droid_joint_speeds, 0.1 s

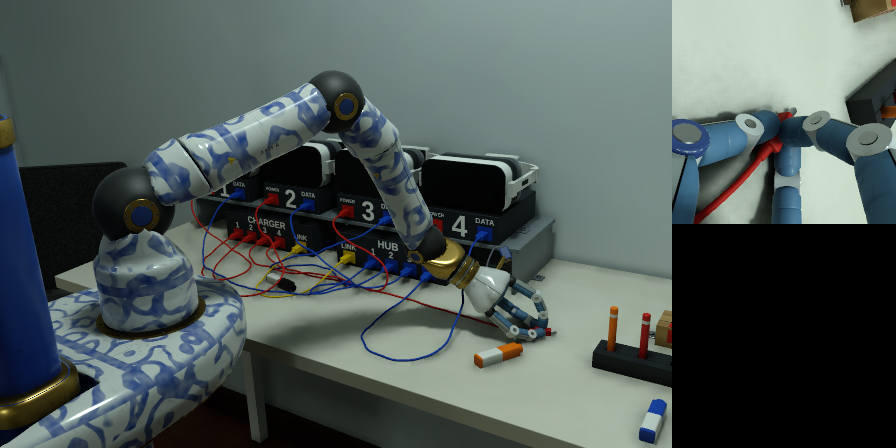R joints 28 65 2 90 64 -42 31, 563 -413 15, 25 -78 -58, -74 -54 41, 4, tips 0 -12 144, 4 3 141, -10 9 145. Torso joints 570. Base. Camera -521 -792 612, 75 57 -33, 58 -81 -6

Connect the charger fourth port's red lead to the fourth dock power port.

[0.00, -0.47, -0.01, 0.42, -0.21, 0.05, 0.09, 1.00, 0.000, 0.000, 0.000, 0.000, 0.000, 0.000, -0.011, -0.012, 0.000, -0.001, 0.000, 0.000, 0.00]
